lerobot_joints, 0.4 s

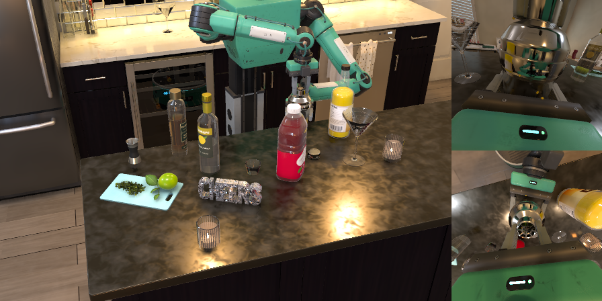R joints 116 24 -111 95 114 -79 73, 587 -74 214, -2 0 -100, 15 99 0, 38. L joints 43 21 -74 111 -34 -50 -104, 604 -84 110, 87 -50 0, -50 -87 -2, 79. Torso joints 840. Base. Camera 2135 -982 1042, -79 31 -52, 37 93 -2
{"right_j1.pos": 116.0, "right_j2.pos": 23.8, "right_j3.pos": -111.3, "right_j4.pos": 95.0, "right_j5.pos": 113.8, "right_j6.pos": -78.9, "right_j7.pos": 72.9, "right_grip.pos": 35, "left_j1.pos": 43.5, "left_j2.pos": 21.2, "left_j3.pos": -74.4, "left_j4.pos": 110.5, "left_j5.pos": -33.6, "left_j6.pos": -50.1, "left_j7.pos": -104.0, "left_grip.pos": 72, "t1.pos": 839.9, "forward.pos": 0.0, "left.pos": 0.0, "turn_left.pos": 0.0}

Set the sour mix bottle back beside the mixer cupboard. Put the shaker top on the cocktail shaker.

{"right_j1.pos": 116.1, "right_j2.pos": 23.6, "right_j3.pos": -111.5, "right_j4.pos": 95.2, "right_j5.pos": 113.3, "right_j6.pos": -78.7, "right_j7.pos": 73.3, "right_grip.pos": 64, "left_j1.pos": 43.3, "left_j2.pos": 21.3, "left_j3.pos": -74.2, "left_j4.pos": 110.5, "left_j5.pos": -33.7, "left_j6.pos": -50.0, "left_j7.pos": -103.7, "left_grip.pos": 64, "t1.pos": 840.3, "forward.pos": 0.0, "left.pos": 0.0, "turn_left.pos": 0.0}
